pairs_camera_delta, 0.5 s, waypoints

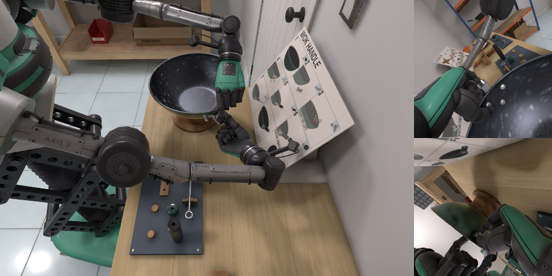R 51 -64 707, -50 -86 14, -15 24 96, 0, tips 14 36 124, 16 55 125, 7 45 63, -10 43 56, -22 42 51. L 41 -74 688, -2 82 58, 7 -58 81, 31, tips 17 -15 124, 15 -78 125, 6 -45 63, -10 -43 56, -22 -42 51. Base. Camera 646, -1 -62 -78

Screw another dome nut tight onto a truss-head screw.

R: position x=-2 y=+0 z=+0 rotation rx=-2.5 ry=-4.1 rz=+0.5 thumb thumb_x=+8 thumb_y=+28 thumb_z=-12 index index_x=+5 index_y=-23 index_z=-11 middle middle_x=+0 middle_y=+0 middle_z=+0 ring ring_x=+0 ring_y=+0 ring_z=+0 little little_x=+1 little_y=-1 little_z=+1 | L: position x=+0 y=+0 z=+0 rotation rx=-0.3 ry=+0.3 rz=+0.1 grip=-15 thumb thumb_x=+0 thumb_y=-20 thumb_z=-3 index index_x=+1 index_y=+14 index_z=-1 middle middle_x=+0 middle_y=+0 middle_z=+1 ring ring_x=+0 ring_y=+0 ring_z=+0 little little_x=+0 little_y=+0 little_z=+0 | base forward=+0 left=+0 turn_left=+0.0
